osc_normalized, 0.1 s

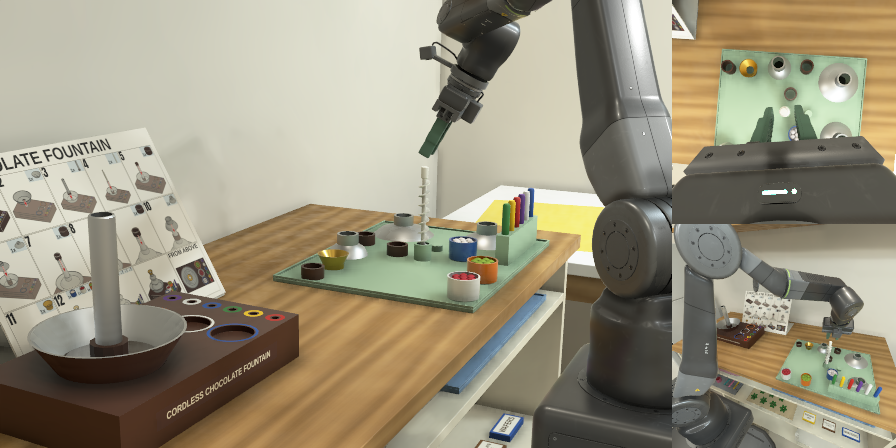R 514 -380 1054, 46 8 -88, 18 -98 0, 29. Base. Camera -85 1093 1296, 46 -86 -23, -88 -47 0

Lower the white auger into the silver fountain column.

[0.002, 0.011, 0.000, 0.000, 0.000, 0.000, 0.46, 0.000, 0.000, 0.000]
